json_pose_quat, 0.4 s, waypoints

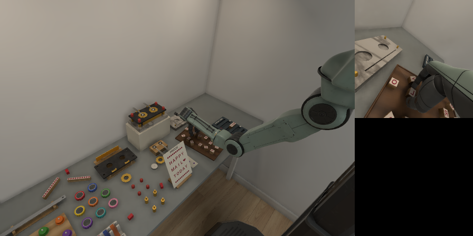R 674 -69 34, 0 0 -100, 9 -100 0, 15, tips 19 32 149, 20 80 150, 8 52 89, -13 48 80. Base. Camera 3 678 931, 59 -52 -62, -62 -78 5
{"arm": {"position": [0.674, -0.069, 0.034], "rotation": [0.001, 0.999, 0.046, -0.001], "gripper": 0.015, "thumb": [0.019, 0.032, 0.149], "index": [0.020, 0.080, 0.150], "middle": [0.008, 0.052, 0.089], "ring": [-0.013, 0.048, 0.080]}, "base": [0.000, 0.000, 0.000]}

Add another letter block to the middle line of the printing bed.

{"arm": {"position": [0.675, -0.069, 0.033], "rotation": [-0.002, 0.999, 0.049, 0.001], "gripper": 0.007, "thumb": [0.019, 0.038, 0.148], "index": [0.021, 0.076, 0.149]}}
